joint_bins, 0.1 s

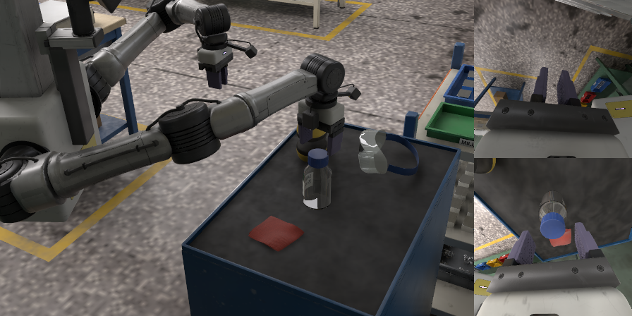R joints 106 -6 -103 37 -69 94 -9, 658 27 172, 0 0 -100, 77 -64 0, 70. L joints 120 63 -97 123 -67 99 -142, 390 288 205, 0 0 -100, -40 -92 0, 20. Torso joints 318. Base. Camera 604 -1106 863, -10 83 -54, 99 9 -5

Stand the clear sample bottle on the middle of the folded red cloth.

125 129 127 130 127 125 129 174 128 128 128 128 128 128 128 54 128 128 128 128
